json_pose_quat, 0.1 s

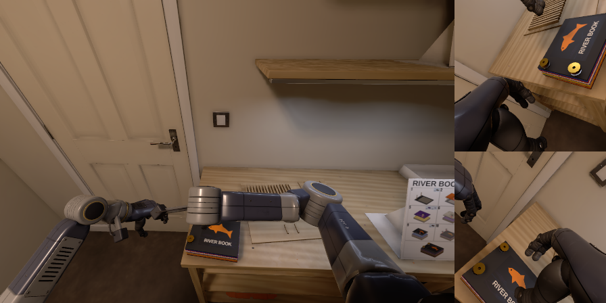R 437 35 191, 0 -1 -100, 100 5 0, 51, tips 15 14 124, 24 79 125, 6 80 125, -10 40 66, -22 39 59. L 468 217 113, 0 0 -100, -68 74 0, 56, tips 15 -12 124, 24 -82 125, 6 -82 126, -10 -40 66, -21 -39 59. Base. Camera 122 -7 665, 82 -9 -57, -11 -99 0
{"right": {"position": [0.437, 0.035, 0.191], "rotation": [0.002, 0.688, 0.726, -0.002], "gripper": 0.051, "thumb": [0.015, 0.014, 0.124], "index": [0.024, 0.079, 0.125], "middle": [0.006, 0.080, 0.125], "ring": [-0.010, 0.040, 0.066], "little": [-0.022, 0.039, 0.059]}, "left": {"position": [0.468, 0.217, 0.113], "rotation": [0.002, 0.363, -0.932, 0.001], "gripper": 0.056, "thumb": [0.015, -0.012, 0.124], "index": [0.024, -0.082, 0.125], "middle": [0.006, -0.082, 0.126], "ring": [-0.010, -0.040, 0.066], "little": [-0.021, -0.039, 0.059]}, "base": [0.000, 0.000, 0.000]}

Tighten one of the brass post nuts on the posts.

{"right": {"position": [0.437, 0.019, 0.192], "rotation": [-0.001, 0.627, 0.779, 0.001], "little": [-0.021, 0.039, 0.059]}, "left": {"position": [0.453, 0.163, 0.104], "rotation": [0.001, 0.395, -0.919, -0.002], "gripper": 0.039, "thumb": [0.015, -0.018, 0.124], "index": [0.024, -0.076, 0.125], "middle": [0.006, -0.076, 0.125]}}
